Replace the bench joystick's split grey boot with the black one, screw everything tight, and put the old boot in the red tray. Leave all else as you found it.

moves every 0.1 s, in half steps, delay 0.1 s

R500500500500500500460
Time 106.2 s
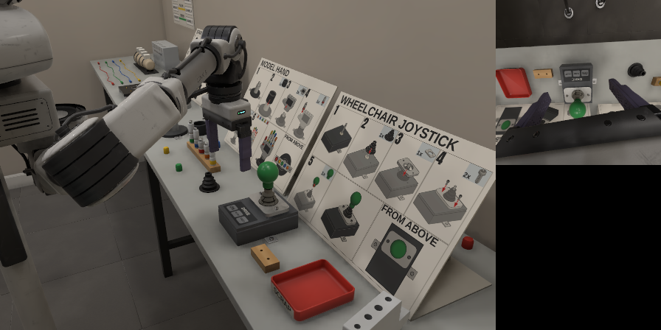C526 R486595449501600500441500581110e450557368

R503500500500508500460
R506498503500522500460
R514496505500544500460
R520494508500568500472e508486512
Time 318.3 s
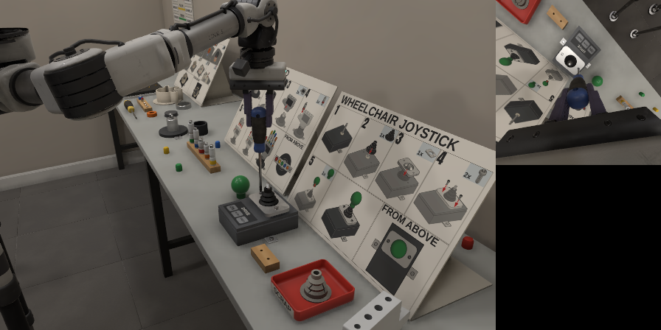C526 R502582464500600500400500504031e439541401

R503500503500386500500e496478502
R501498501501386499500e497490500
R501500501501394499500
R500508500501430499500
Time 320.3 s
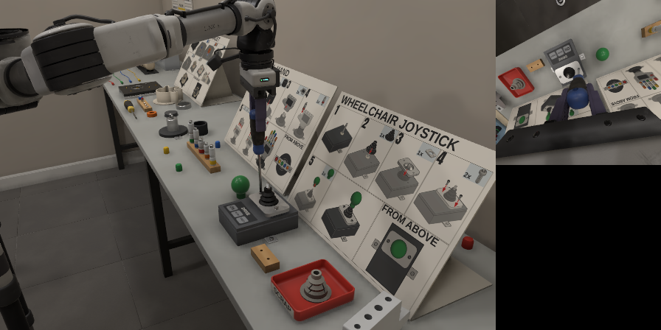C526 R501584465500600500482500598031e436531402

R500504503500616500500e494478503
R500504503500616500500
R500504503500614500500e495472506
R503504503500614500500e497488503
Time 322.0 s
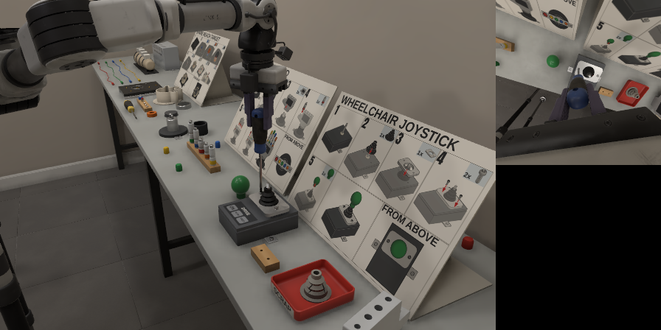C526 R502584466500600500586500449031e435523404

R497494500501416499500e504520493
R497500500501392499500
R499500499500386500500e504522493
R499500499500386500500
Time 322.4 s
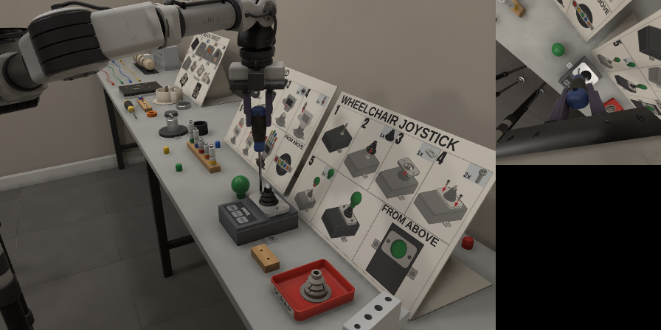C526 R501583465500600500600500504031e436527403

R499498499500388500500e504520496
R499500499500388500500
R499500499500388500500e503518497
R499500499501386499500
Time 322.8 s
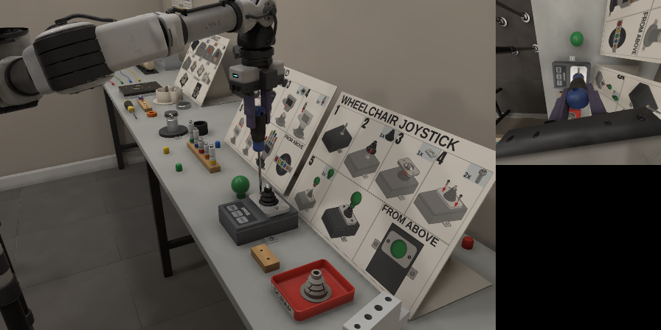C526 R501583465500600500568500573031e437531402

R500498497501386499500e501518496
R500500497500386500500
R501500499500388500500e506518500
R501500499500388500500
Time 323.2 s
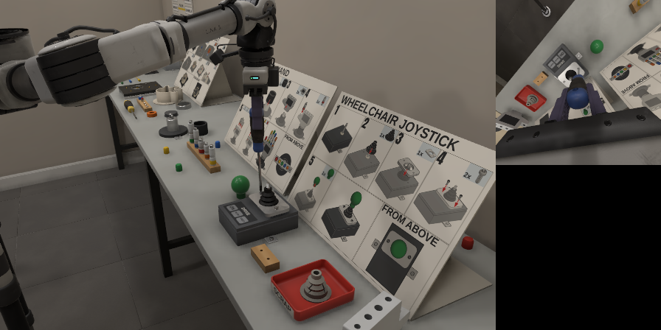C526 R501583465500600500496500600031e437536401

R501500499500386500500e504512501
R501500499501386499500
R501500499501386499500e503512500
R501500499501388499500
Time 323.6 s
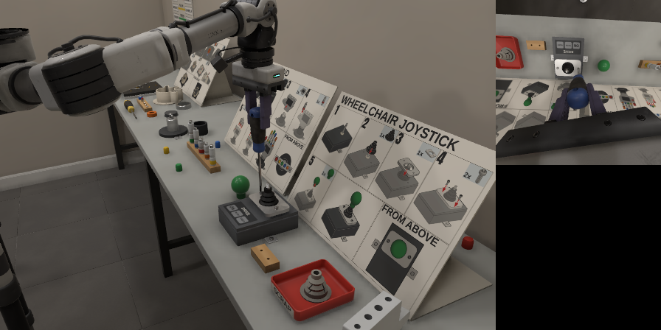C526 R501582465500600500427500568031e438539401

R503500500499388499500e504514501
R503500500499388499500e506508505
R501500501500386500500e499486501
R501500501500386500500e497484500
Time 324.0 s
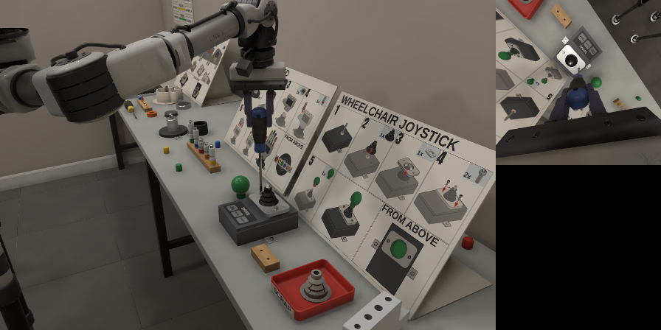C526 R502583464500600500400500497031e439542401

R501496501501386499500e500494500
R501500501501386499500e501506501
R501500501500394500500
R501506501500432500500
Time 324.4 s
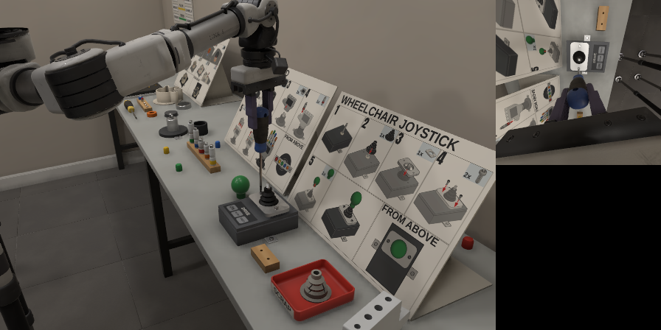C526 R502583465500600500432500427031e439541401

R500510503500478500500
R500510500500538500500
R499506499500584500500e496492496
R499504499500608500500
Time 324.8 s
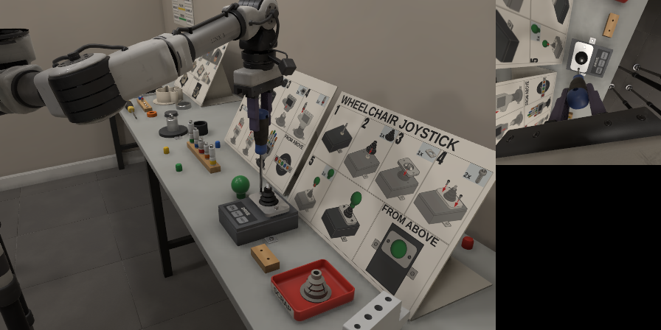C526 R502584465500600500434500425031e440542402

R499504499500612500500e493482496
R499504499500612500500
R499504499500614500500e494486497
R499504499500614500500e496486499
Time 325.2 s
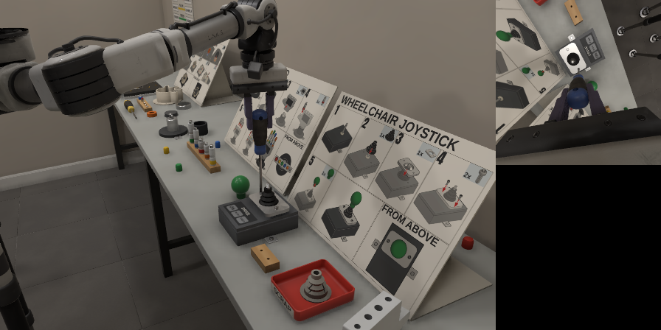C526 R502584464500600500400500492031e438539401

R500504500501614501500
R499504501500614500500e494480500
R499504501500614500500
R499504501500614500500e493480499
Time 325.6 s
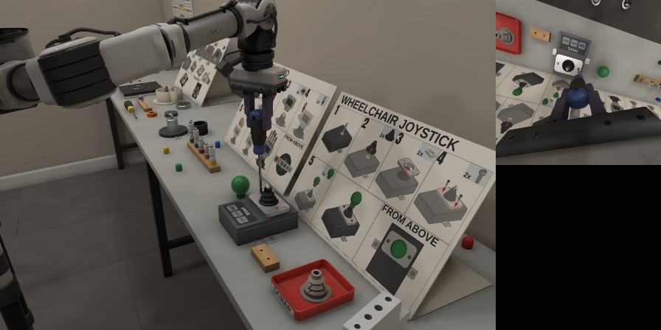C526 R501584464500600499424500565031e438536401

R499504501501614501500
R499504501500614500500e493476502
R499504501500614500500e497490500
R500504503500614500500
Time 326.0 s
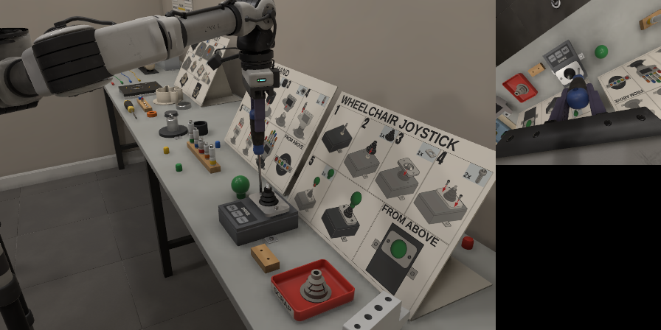C526 R501584465500600500492500600031e437532401

R500504503500612500500
R500504503500612500500e496480504
R501504501500612500500
R501504501501614501500e495474506
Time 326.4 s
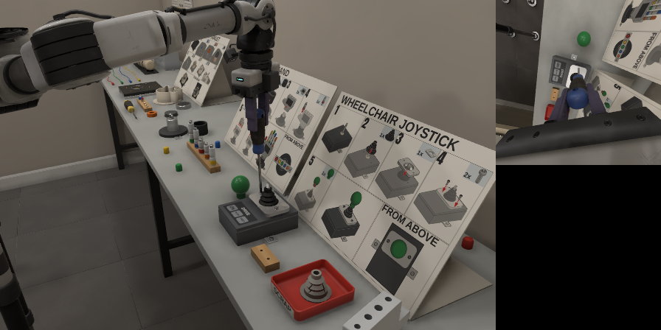C526 R501584465500600499564500577031e436530402

R501504501500614500500
R501504501500614500500
R503504503500612500500
R504504501500612500500
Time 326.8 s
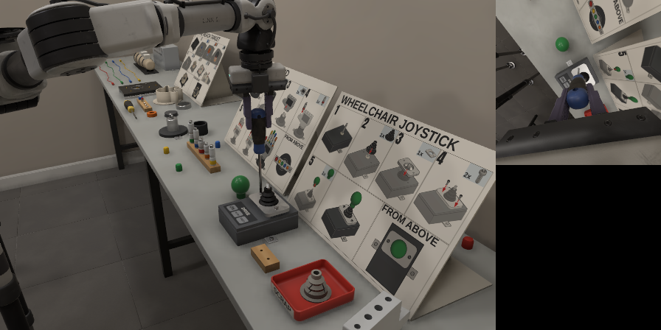C526 R501584465500600500600500508031e435525403

R503504500500606500500
R503504500500570500500
hold
hold
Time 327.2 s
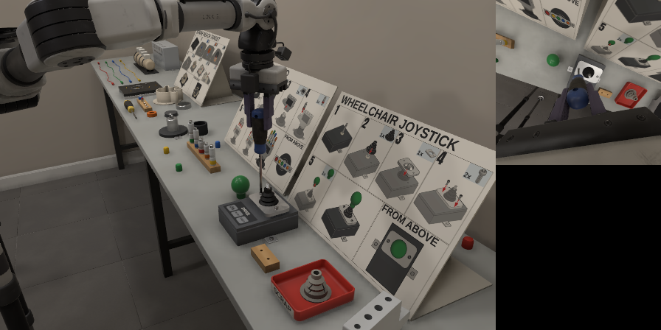C526 R502584466500600499587500451031e435522404

R500504500501500499500
hold
hold
R501492501500494500500
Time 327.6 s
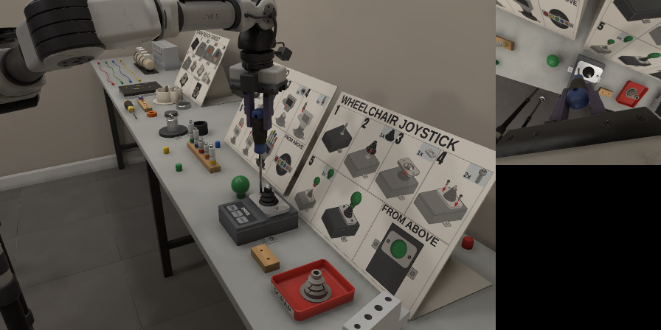C526 R502584465500600500587500450031e435522404

R501480501500482500500
R500470500500454500500e497496500
R499468499501426501500e499502499
R499466499500402500500e503510497
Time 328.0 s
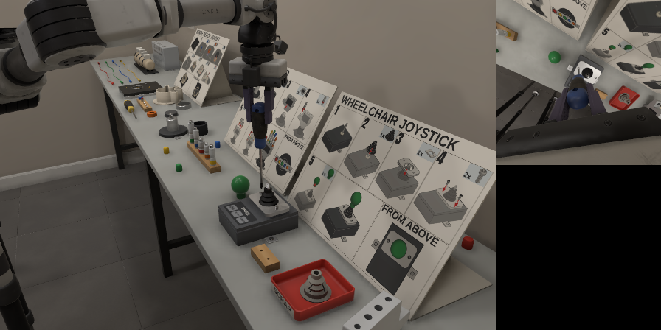C526 R502580466500600499595500469031e435521405

R500464500500390500500e506514497
R501464499501386499500e507514498
R503466497500384500500e506514500
R504470493500384500500e507514501
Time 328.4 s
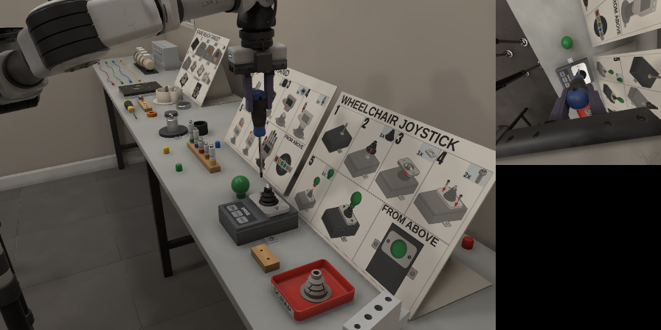C526 R502573465500600500591500542031e435524404

R505474491500384500500e507516501
R508480485500384500500e506518497
R508488483500384500500e506520497
R509492481500384500500e504520496
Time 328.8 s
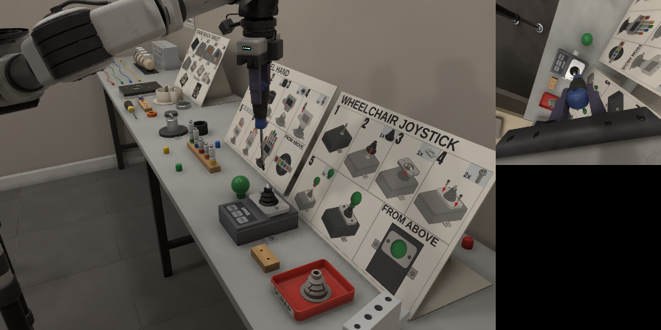C526 R503568463500600500532500595031e437527404

R512496478500384500500e504522496
R514498475501384499500e498504496
R514498472501384499500e496496496
R513498471500384497500e493498493
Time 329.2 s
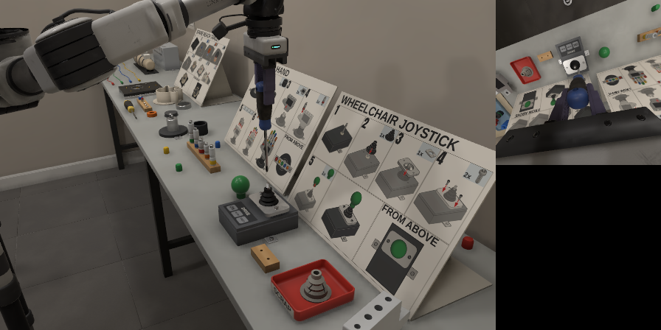C526 R506568458500600501454499589031e437530403

R513500471499384499500e500512494
R514502472499384499500e498506496
R514502475500384500500e494494497
R510504477499384499500e496500496
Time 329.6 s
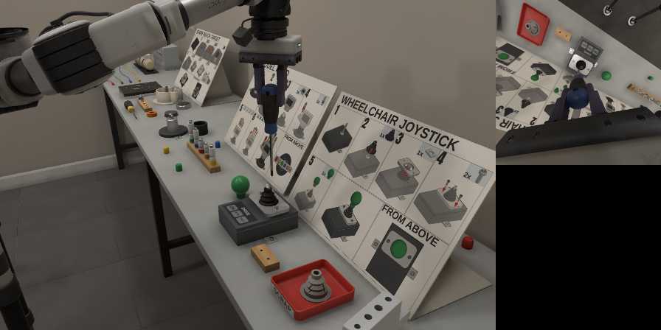C526 R508568453500600500404500528031e437531402

R509508481501384499500e500514494
R508514485501384499500e498514493
R506520487500384500500e496500496
R504524490499384499500e497504494
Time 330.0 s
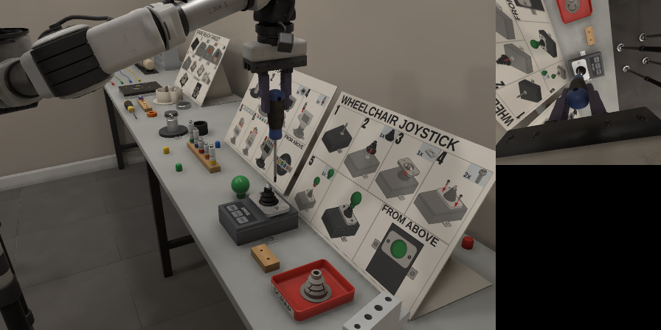C526 R510570449500600500413500451031e436532401

R503528494499384499500e498516493
R503532497501384499500e504532493
R501534499500386500500e501530493
R500532500500396500500e504528496
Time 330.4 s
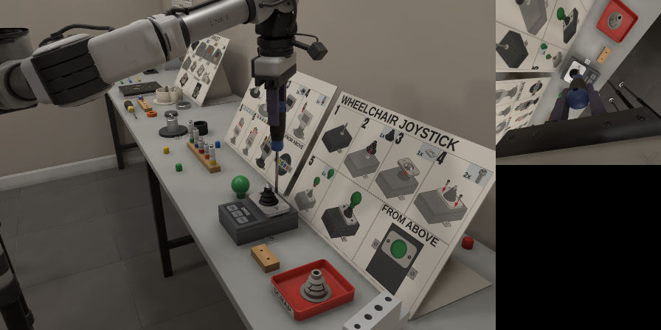C526 R511576448500600500475500403031e436535400

R499526501500410500500e501522496
R500518500501434499500e503518497
R500512500501458499500e500510497
R500506500500480500500
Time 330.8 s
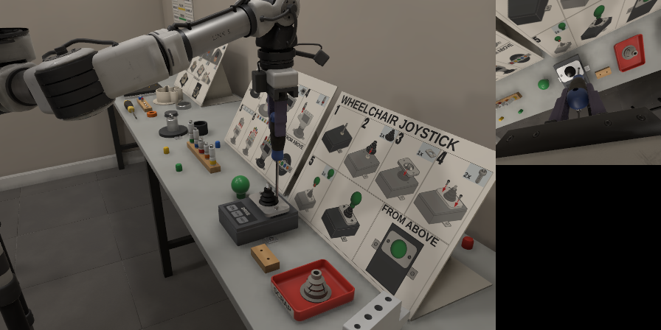C526 R511581448500600500531500405031e437540399

R500502500500492500500
hold
hold
hold
R499502499
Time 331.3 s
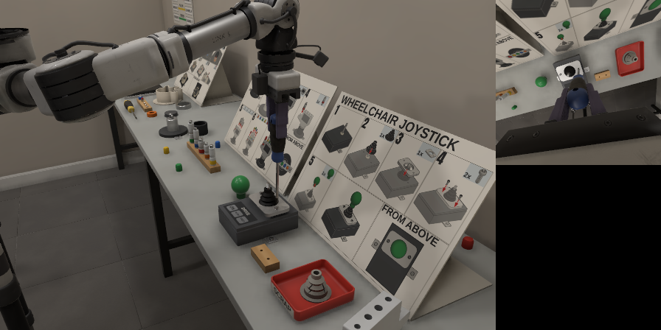C526 R511581448500600500536500407031e437541399

R499504499
R499508499
R500510500
R500510500
